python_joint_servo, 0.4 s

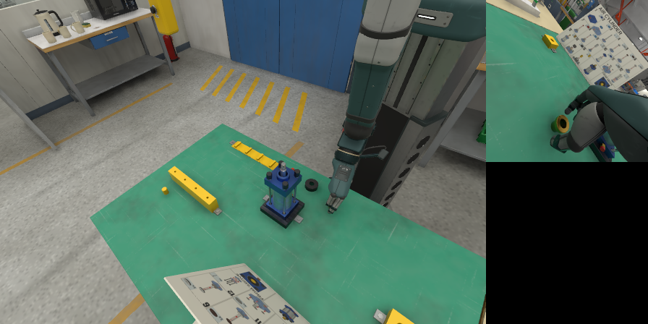R joints -29 85 110 -53 -8, 399 201 31, 5 -7 -100, 81 58 0, 31, tips 15 15 125, 15 79 126, 6 44 74. Torso joints 937. Base. Camera 756 463 645, -23 -65 -72, -90 43 -11
arm.servo_j([-0.509, 1.491, 1.928, -0.929, -0.141])
arm.gripper.move(0.031)
arm.move_thumb(0.015, 0.015, 0.125)
arm.move_index(0.015, 0.079, 0.126)
arm.move_middle(0.006, 0.044, 0.074)
torso.move(0.937)
base.move(0.000, 0.000, 0.000)

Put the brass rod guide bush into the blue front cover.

arm.servo_j([-0.496, 1.493, 1.927, -0.928, -0.002])
